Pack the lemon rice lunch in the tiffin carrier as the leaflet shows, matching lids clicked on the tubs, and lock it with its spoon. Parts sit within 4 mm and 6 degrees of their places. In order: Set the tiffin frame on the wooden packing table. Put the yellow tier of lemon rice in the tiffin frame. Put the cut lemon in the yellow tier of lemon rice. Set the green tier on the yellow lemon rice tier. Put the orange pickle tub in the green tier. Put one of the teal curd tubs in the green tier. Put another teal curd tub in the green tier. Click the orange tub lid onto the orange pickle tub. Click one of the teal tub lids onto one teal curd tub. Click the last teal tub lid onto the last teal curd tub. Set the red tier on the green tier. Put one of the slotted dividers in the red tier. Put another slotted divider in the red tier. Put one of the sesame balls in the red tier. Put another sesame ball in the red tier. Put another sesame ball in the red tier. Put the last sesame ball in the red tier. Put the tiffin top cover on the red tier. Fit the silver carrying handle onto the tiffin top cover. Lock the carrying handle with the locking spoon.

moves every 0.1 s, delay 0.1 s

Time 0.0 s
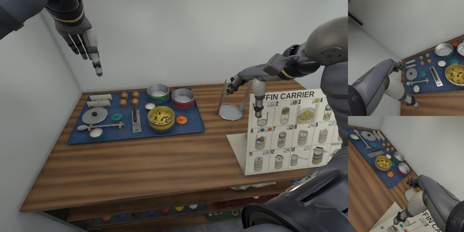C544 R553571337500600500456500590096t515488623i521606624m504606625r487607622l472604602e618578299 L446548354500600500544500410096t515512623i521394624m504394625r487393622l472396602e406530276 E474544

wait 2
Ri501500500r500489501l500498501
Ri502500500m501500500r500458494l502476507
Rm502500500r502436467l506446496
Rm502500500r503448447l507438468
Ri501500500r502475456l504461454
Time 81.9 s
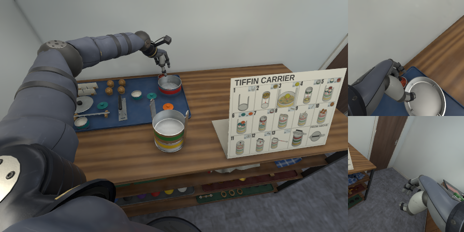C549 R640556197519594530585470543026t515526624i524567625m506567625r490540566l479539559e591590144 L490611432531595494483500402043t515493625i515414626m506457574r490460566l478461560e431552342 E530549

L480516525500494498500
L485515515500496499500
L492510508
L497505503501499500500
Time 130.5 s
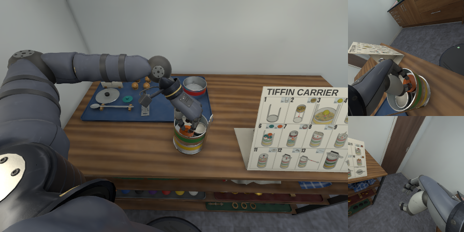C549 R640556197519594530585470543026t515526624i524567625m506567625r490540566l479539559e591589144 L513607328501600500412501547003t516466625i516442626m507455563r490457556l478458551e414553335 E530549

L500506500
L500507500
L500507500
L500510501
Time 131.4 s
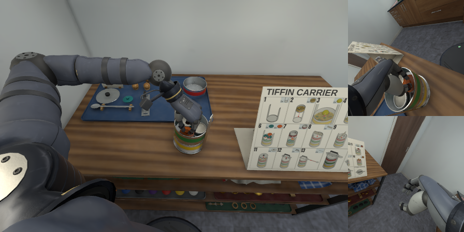C549 R640556197519594530585469543026t515526624i524567625m506567625r490540566l479539559e591590144 L513609329502600501412502547003t516466625i516443626m507455563r490457556l478458551e414554335 E530549

L499500500
hold
hold
hold
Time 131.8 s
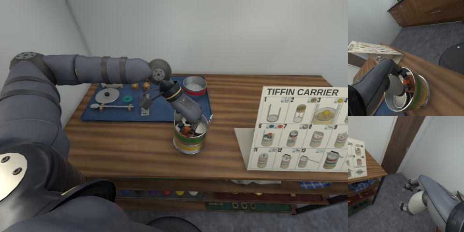C549 R640555197519594530585470543026t515526624i524567625m506567625r490540566l479539559e591589144 L513608328501600500412501547003t515466625i516443626m507455563r490457556l478458551e414554335 E530549

hold
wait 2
L500499501t501491497i501509497
L500498501t500501500i500501500
L500498500t500502500i500499500
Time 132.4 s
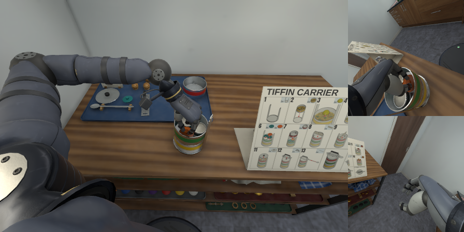C549 R640556197519594530585470543026t515526624i524567625m506567625r490540566l479539559e591589144 L513608328501600500412501547003t515466625i516442626m507455563r490457556l478458551e414554335 E530549

Lt500502500i500497500
Lt500503500i500496500
Lt500505500i499493500m500500502r500501502l500501501
Lt500504500m500501506r500504503l501503503
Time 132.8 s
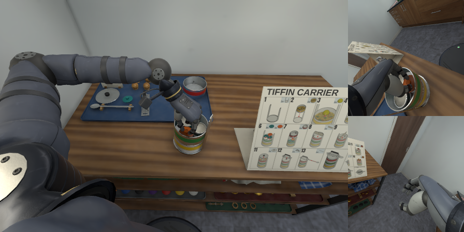C549 R640556197519594530585470543026t515526624i524567625m506567625r490540566l479539559e591589144 L513608328501600500412501547007t515470625i516440626m507455563r490457556l478458551e414554335 E530549

Lt500501499i499497499m500501504r500501505l500501504
Lm500501507r500501504l501501503
Lt500499500r500500507l500499504
Lm499500505l501501505
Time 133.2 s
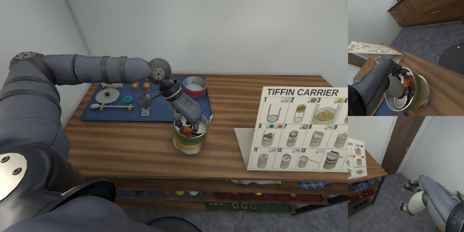C549 R640556197519594530585470543026t515526624i524567625m506567625r490540566l479539559e591589144 L513608328501600500412501547012t515472624i515435625m507456568r490459560l478460555e414554335 E530549

hold
L500499500m500500502
L500493500
L500485500m500500501
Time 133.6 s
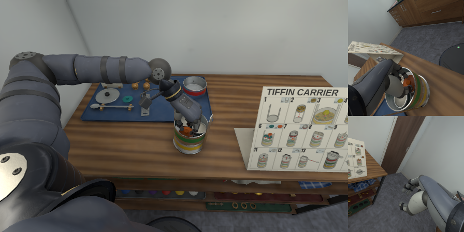C549 R640556197519594530585470543026t515526624i524567625m506567625r490540566l479539559e591589144 L513608328501600500412501547012t515472625i515434625m506456573r490460566l479461559e414554335 E530549

L500473500
L500463501
L495456504500499500500e496484497
L490454509500498500500e494483495
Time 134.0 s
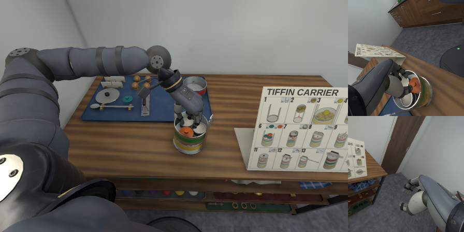C549 R640556197519594530585470543026t515526624i524567625m506567625r490540566l479539559e591589144 L513597329502600500412501547012t515472625i515434625m506456574r490460566l479461559e414551334 E530549

L481459518499495500500
L472469526499493501500
L466481532500492501500
L463490535500492500500
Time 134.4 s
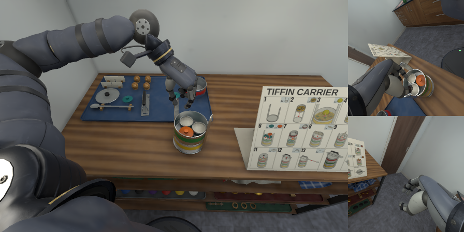C549 R640556197518594530585470543026t515526624i524567625m506567625r490540566l479539559e591589144 L505580336501600500409501541012t515472625i515434625m506456574r490460566l479461559e408546331 E530549

L462498536500491500500
L463504536500491501500
L463509536500491501500
L463512535500491501500
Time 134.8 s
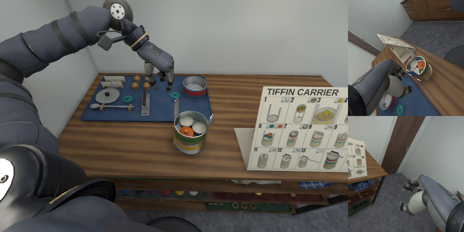C549 R640555197519594530585470543026t515526624i524567625m506567625r490540566l479539559e591589144 L489578351501600500404501529012t515472625i515434625m506456574r490460566l479461559e400548324 E530549

L464515535500491501500
L464517534500492501500e492501490
L465519533501492500500
L466520533501492500500
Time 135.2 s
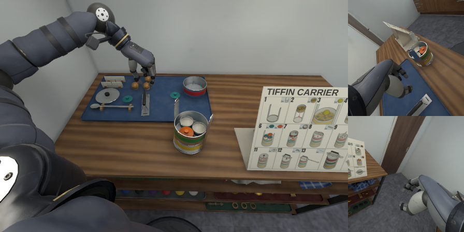C549 R640555197519594530585470543026t515526624i524567625m506567625r490540566l479539559e591589144 L473584366500600499401501516012t515472625i515434625m506456574r490460566l479461559e395550319 E530549

L466524532500492501500
L467525532500492501500
L468528531500492500500
L469529530501492500500
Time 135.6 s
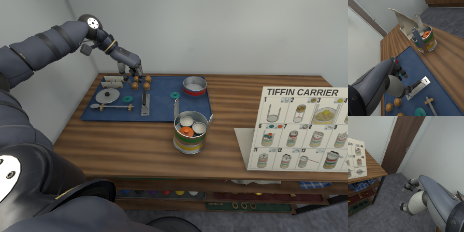C549 R640556197519594530585470543026t515526624i524567625m506567625r490540566l479539559e591589144 L457596382500600500400500503012t515472625i515434625m506456574r490460566l479461559e394552318 E530549

L470532528501493501500
L473534526500494501500
L478535521500495500500
L483534516501495500500
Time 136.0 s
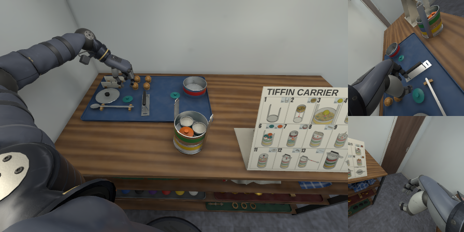C549 R640556197519594530585470543026t515526624i524567625m506567625r490540566l479539559e591590144 L446608392500600499400500494012t515472625i515434625m506456574r490460566l479461559e396554321 E530549

L489528509e505503506
L496520504
L499510502
hold
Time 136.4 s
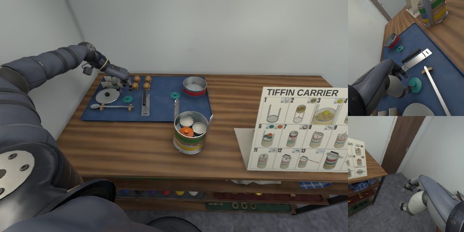C549 R640556197519594530585470543026t515526624i524567625m506567625r490540566l479539559e591590144 L441621397500600500401500489012t515472625i515434625m506456574r490460566l479461559e399557323 E530549

hold
hold
hold
L501505500t500502500i500498500
L500512500
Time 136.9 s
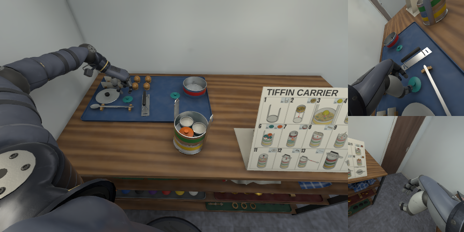C549 R640556197519594530585470543026t515526624i524567625m506567625r490540566l479539559e591590144 L441622397500600500401500489012t515472625i515434625m506456574r490460566l479461559e399557323 E530549

L500516500
L500516500
L500514500
L500510500
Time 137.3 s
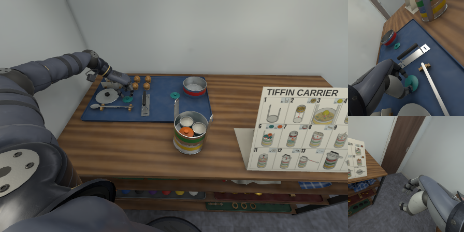C549 R640556197519594530585470543026t515526624i524567625m506567625r490540566l479539559e591590144 L441628397500600500401500489014t515474625i515433625m506456574r490460566l479461559e400558324 E530549

hold
hold
hold
L500500500t500494500i500504500
hold
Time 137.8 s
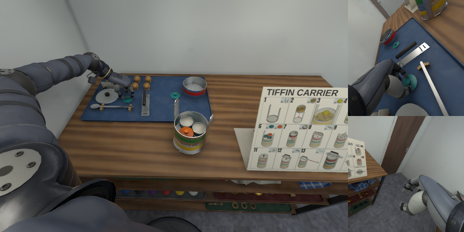C549 R640556197519594530585470543026t515526624i524567625m506567625r490540566l479539559e591590144 L441630397500600500401500489014t515474625i515433625m506456574r490460566l479461559e400559324 E530549

Lt500494500i500504500
Lt500495500i500505500
Lt500495500i500505500
Lt500495500i500505500
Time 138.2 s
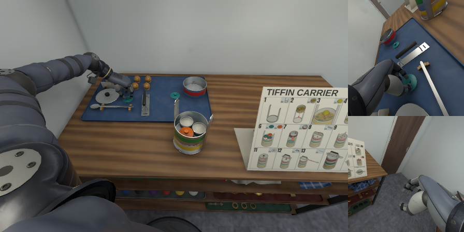C549 R640556197519594530585470543026t515526624i524567625m506567625r490540566l479539559e591590144 L441630397500600500401500489005t515467625i515438626m506456574r490460566l479461559e400559324 E530549

Lt500497499i500503499
Lt501491497i501509497m500500498r500500499l500500499
Lt502485494i503515494m500500497r500500497l501500497
Lt502483494i503516494
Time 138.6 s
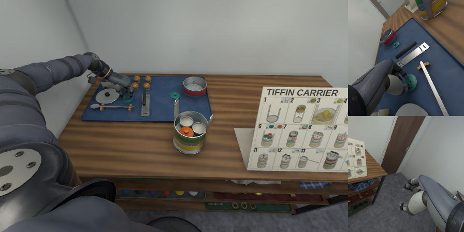C549 R640556197519594530585470543026t515526624i524567625m506567625r490540566l479539559e591590144 L441630397500600500401500489002t515465624i516440625m506456573r490460565l479461559e400559324 E530549

Lt502483494i503517494m500500497r500500497l501499497
Li502516494m500500497r500500497l501500497
Lm500500497l500500498
Lm500500497r500500497l500500498
